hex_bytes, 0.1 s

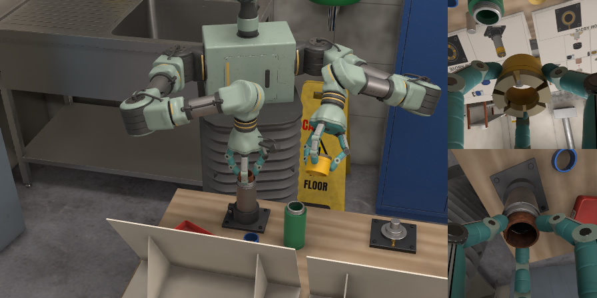R 36 991 1371, 0 100 0, -91 0 -42, 35, tips 0 -26 146, 21 13 146, -22 13 146. L 218 900 1286, -26 66 -71, 96 25 -13, 51, tips 0 32 145, 29 -17 146, -30 -17 146. Camera 1151, -1 55 83, 100 2 0

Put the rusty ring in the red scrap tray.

7FC7FE7D6800800800DBC800800800800800800800800800800800800800800800BE480080080080080080080C8037FF
